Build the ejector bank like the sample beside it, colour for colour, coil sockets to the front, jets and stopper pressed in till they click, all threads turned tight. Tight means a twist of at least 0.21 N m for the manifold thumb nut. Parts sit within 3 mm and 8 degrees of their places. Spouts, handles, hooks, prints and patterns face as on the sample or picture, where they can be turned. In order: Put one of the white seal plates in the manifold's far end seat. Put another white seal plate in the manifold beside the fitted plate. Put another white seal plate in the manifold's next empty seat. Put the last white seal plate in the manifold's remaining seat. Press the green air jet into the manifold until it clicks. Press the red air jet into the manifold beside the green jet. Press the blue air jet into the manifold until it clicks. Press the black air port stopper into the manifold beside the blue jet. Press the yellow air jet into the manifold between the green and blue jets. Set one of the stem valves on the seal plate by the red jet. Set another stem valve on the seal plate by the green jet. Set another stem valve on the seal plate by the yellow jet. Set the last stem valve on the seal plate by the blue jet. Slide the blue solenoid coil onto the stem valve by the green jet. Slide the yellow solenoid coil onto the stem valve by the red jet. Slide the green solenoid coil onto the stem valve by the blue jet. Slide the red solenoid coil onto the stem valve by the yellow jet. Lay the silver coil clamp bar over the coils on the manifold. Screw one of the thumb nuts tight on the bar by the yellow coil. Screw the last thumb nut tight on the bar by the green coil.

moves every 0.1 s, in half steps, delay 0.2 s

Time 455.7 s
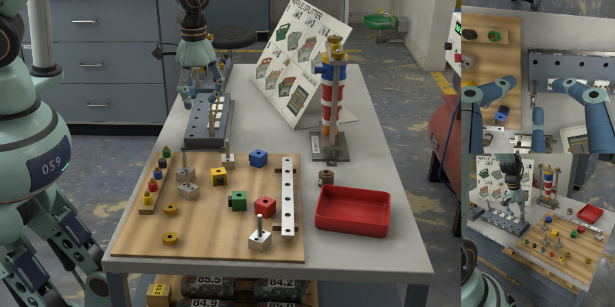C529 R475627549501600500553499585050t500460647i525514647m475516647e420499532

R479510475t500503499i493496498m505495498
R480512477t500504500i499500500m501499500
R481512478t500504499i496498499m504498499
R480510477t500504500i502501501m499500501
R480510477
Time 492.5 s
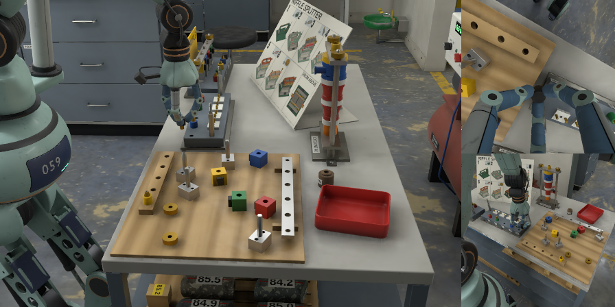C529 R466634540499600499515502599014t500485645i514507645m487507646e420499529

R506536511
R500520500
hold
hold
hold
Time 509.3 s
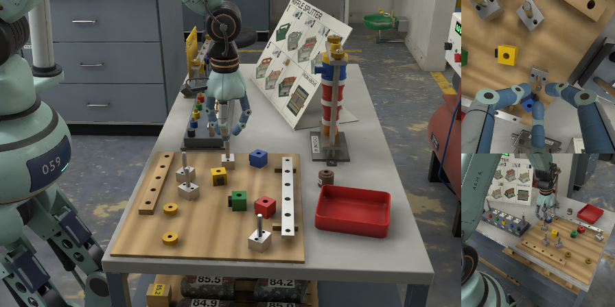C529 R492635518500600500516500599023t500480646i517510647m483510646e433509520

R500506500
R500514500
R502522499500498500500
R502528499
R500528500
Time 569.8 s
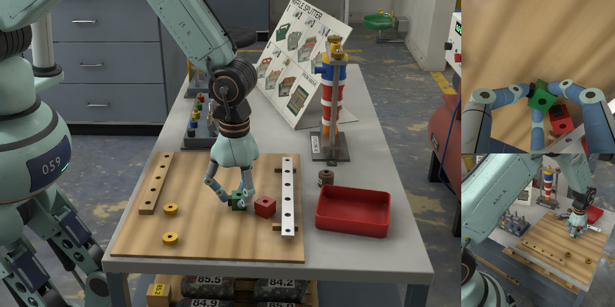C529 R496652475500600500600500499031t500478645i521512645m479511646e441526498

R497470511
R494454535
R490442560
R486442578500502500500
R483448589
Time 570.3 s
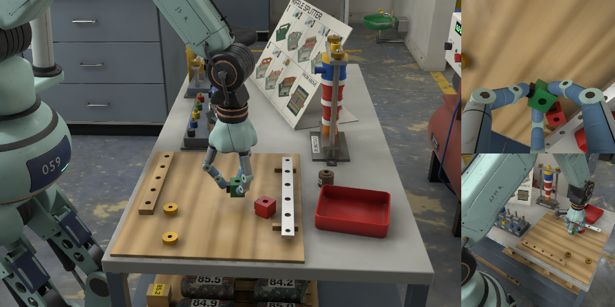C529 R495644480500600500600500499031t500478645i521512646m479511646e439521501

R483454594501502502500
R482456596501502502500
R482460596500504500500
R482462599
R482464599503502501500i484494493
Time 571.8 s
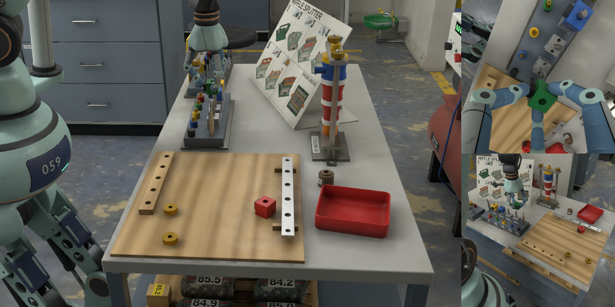C529 R482621558501600500600499492031t500478645i521512646m479511646e421500534

hold
R500500500502500499500
hold
hold
R501504497
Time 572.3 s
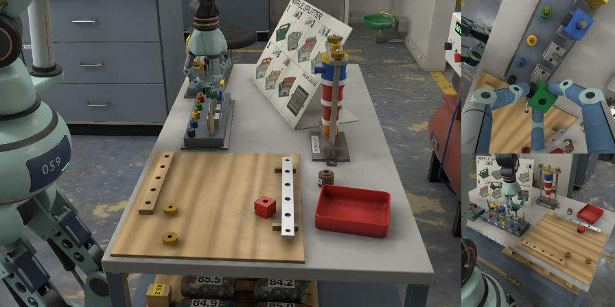C529 R482624560500600501600500492031t500478645i521512646m479512646e423501537

R502508495502498499500
R501510497
R499508498
R500510500
R500512500
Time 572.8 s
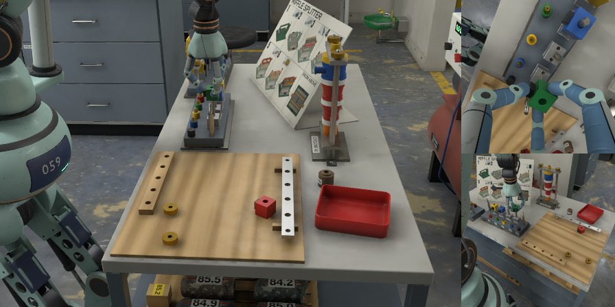C529 R482625559501600502600499493031t500478645i521512646m479512646e423502536

R500518500
R500526500
R500530500
R500530500
R500528500
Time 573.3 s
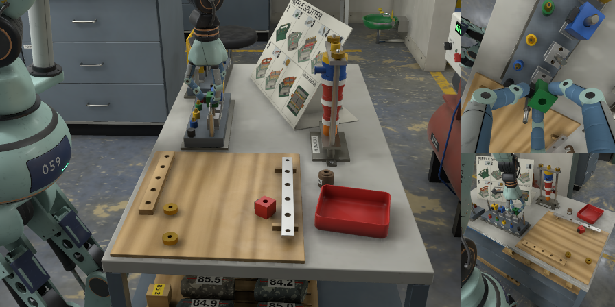C529 R482631559501600502600499493031t500478645i521512646m479512646e426504537

R500526500
R500520500
R500510500i483494493m517495493
hold
hold
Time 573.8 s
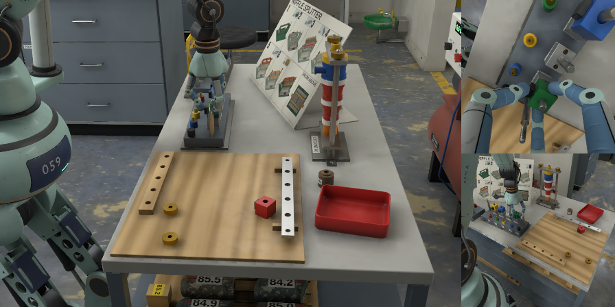C529 R482637559501600502600500493031t500478645i521512646m479512646e430507538

R500500500t500506497i487496495m513496495
Rt500502499i495498498m504498498
Rt500499500i501500500m499500500
Rt500497500i503501500m497501500
Rt500497500i502502500m498502500
hold
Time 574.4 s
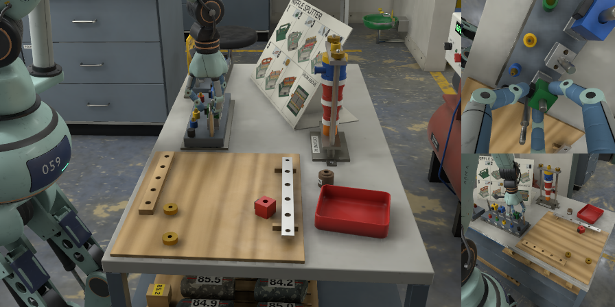C529 R482637559501600502600499493033t500477646i522513646m477512646e430507538

R500498500t500497500i500501500m500501500
R500484500i501500500m499500500
R501468497500502500500t500497501
R504448486500512500500i501500501m499501501
R509440475498522501500t500496501i503502501m497502501
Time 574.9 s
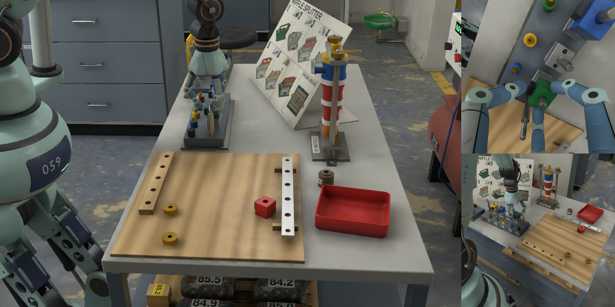C529 R482635559501600502600499493040t500473646i524514646m475514646e430507538

R512450464498530501500
R515470457500536500500t500497500
R515484453501538502500m499501500
R515492453501538502500
R516496455498538501500
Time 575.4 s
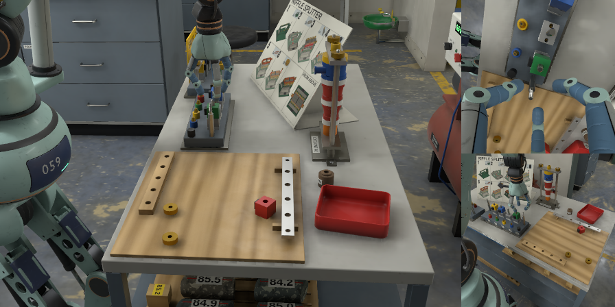C529 R485623551501600502595500468047t500468647i527516647m473516647e423501533

R516498455498538501500
R513500454500538500500
R513502454500538500500
R514504456498536501500
R516506455498538501500
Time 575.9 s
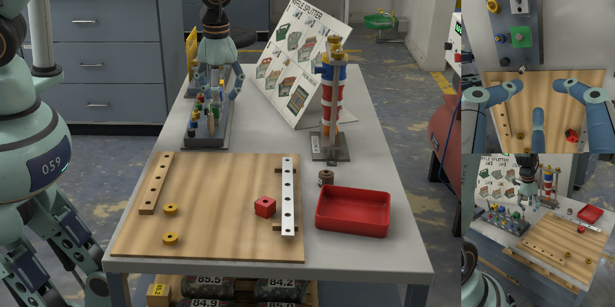C529 R488622538501600502577501437048t500468647i527516647m472516647e424502528

R515508453500538500500
R513508454500538500500
R515508453498538501500
R516508455498538501500
R514510456498538501500
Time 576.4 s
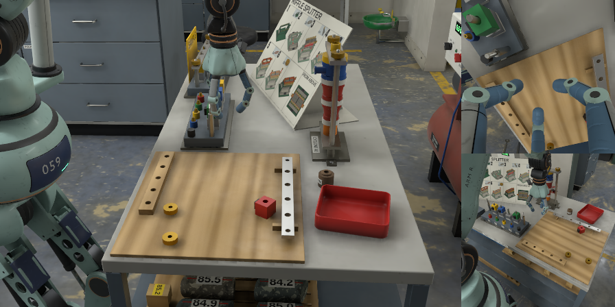C529 R492624525500600502550501413048t500468647i527516647m472516647e427504523

R513510454499538498500
R515510453499538498500
R516512455498536501500
R514512456498536501500
R514512456500538500500
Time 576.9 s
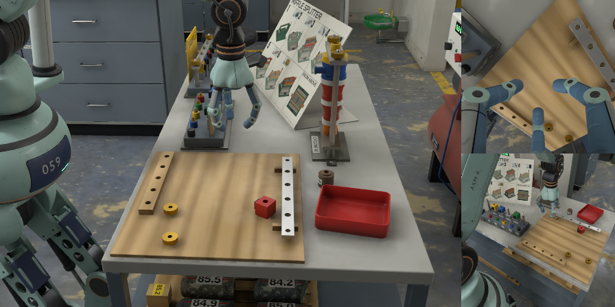C529 R496627512501600501517501401048t500468647i527516647m472516647e430507518

R516512455500538500500
R515512453498538501500
R515512453498538501500
R513514454500538500500
R514514456499538498500
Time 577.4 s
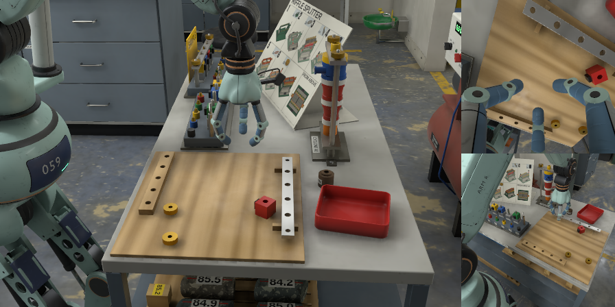C529 R500630500500600501481501402048t500468647i527516647m472516647e434512513

R514514456497538499500
R516514455498538501500
R513516454500538500500
R515516453500538500500
R513518454500536500500
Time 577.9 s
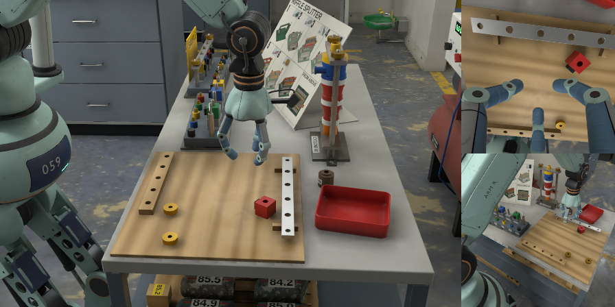C529 R504634488500600501447500415048t500468647i527516647m472516647e438517507

R514520456497538499500
R516524455497538499500
R515528457500536500500
R512530459500532500500
R509530470500524500500
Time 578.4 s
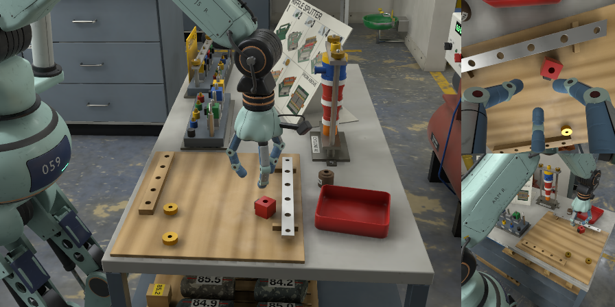C529 R508640475500600500421500438048t500468647i527516647m472516647e442525500

R506526483499514498500
R502516492499506498500
hold
hold
R501500502
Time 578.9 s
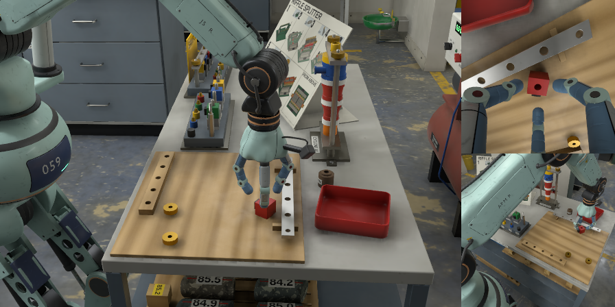C529 R510646469500600500412500452048t500468647i527516647m472516647e445532496

R501502502
R500512504498502501500
R500524504
R500528504
R499524503
R500514500
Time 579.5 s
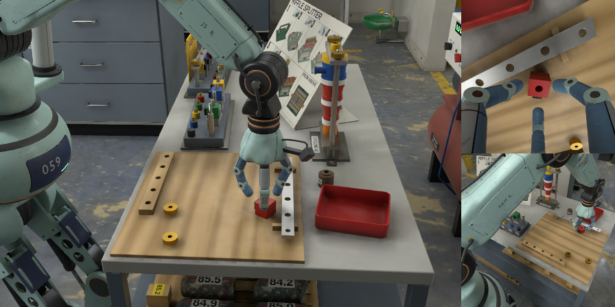C529 R510648470500600500412500452048t500468647i527516647m472516647e446533496

hold
hold
Rt500506500i494497500m506497500
Rt500512500i489494500m511494500
Rt500512500i489494500m511494500
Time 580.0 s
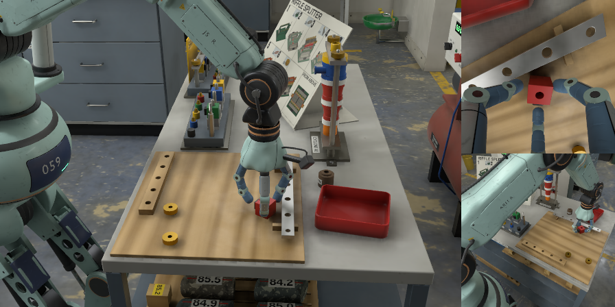C529 R510652470500600500412500453048t500468647i527516647m472516647e447535496

Rt500499499i498498498m502499498
Rt500502497i494495495m505497496
Rt500506496i490492493m508495494
R500500500i491494496m507496497
Rt500509497i491493496m507496497
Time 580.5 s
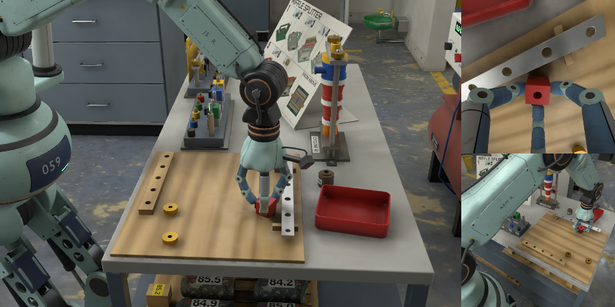C529 R510652470500600500412500453033t500474646i521513646m480512645e447535496

hold
Rt500509497
hold
R500498500
R499486503
R498470508500498500500
R491454530502496499500
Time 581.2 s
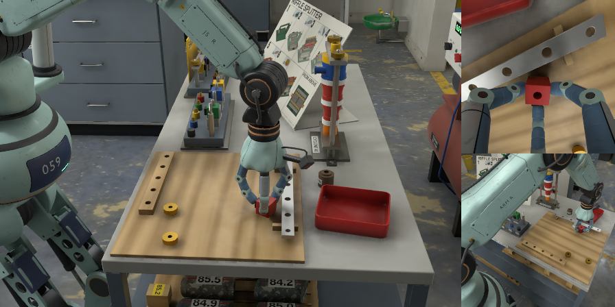C529 R510651470500600500412500453032t500475646i521513646m481511645e446535496

R485444552502492499500i492492497m506495498
R481444572500490500500t500510496i490491495m508494497
R477452586500488500500t500512495i488489494m509493496
R474458594500486500500t500513495i487489493m511493495
R474464594500486500500
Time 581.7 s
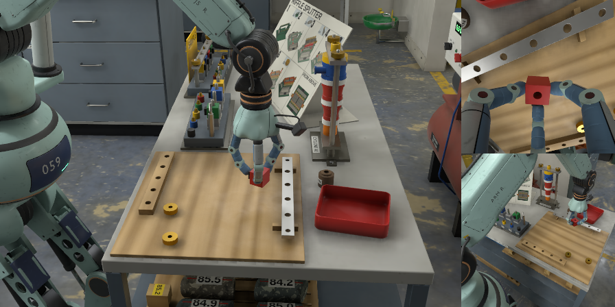C529 R506639483501600500415501447032t500475646i521512646m481511645e442524502

R474468594502486499500i487489493
R473472595503486501500m510493495
R473474597503484501500
R473476597502484499500
R473476597500486500500
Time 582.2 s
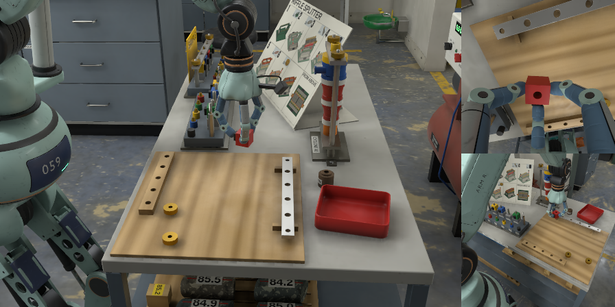C529 R499630509502600500423501436031t500475646i521512646m482511645e434511515

R473478595500486500500
R473480597502486499500i487488493
R473480597502486499500
R474482599502486499500
R474484599500486500500
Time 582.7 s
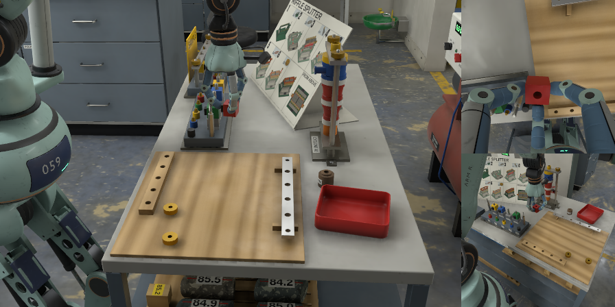C529 R493624535503600501433502426031t500475646i521512646m482511645e427504526

R474486599500484500500
R473490597502484499500
R473498592502486499500i488488493m509492495
R476506584502488499500
R484516559502492499500
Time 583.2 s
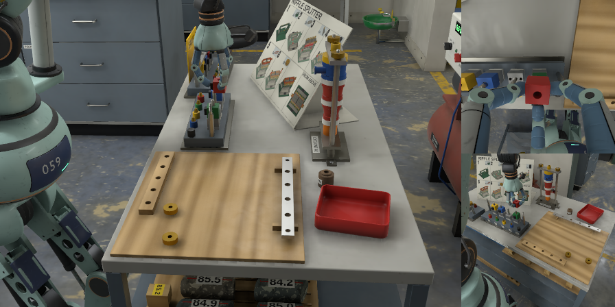C529 R486620562504600501444503417031t500475646i521512646m482511645e423501536

R492520532500496500500
R497514511501498502500t500514494i488488493m508493496
hold
hold
R500500500
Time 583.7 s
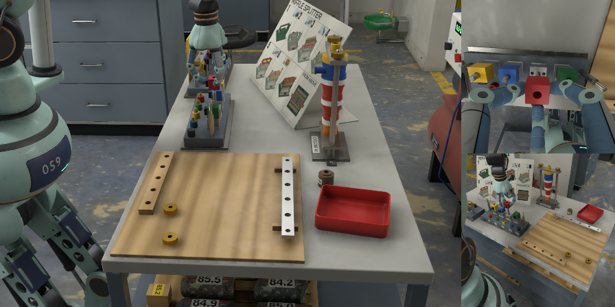C529 R483624573504600501448503414031t500475646i521512646m481510645e424503543

hold
R498504501
R498506501499502503500
R500508500
R500510500499502503500
R500510500
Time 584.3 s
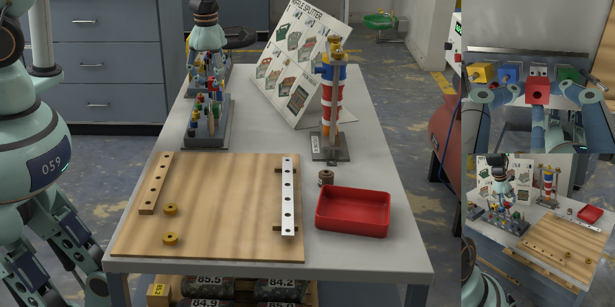C529 R483625573503600501448503415031t500475646i521512646m481510645e424503543

R500512500
R500518500i488487493m507493497
R500524500497500499500
R500528500
R501530502497498499500
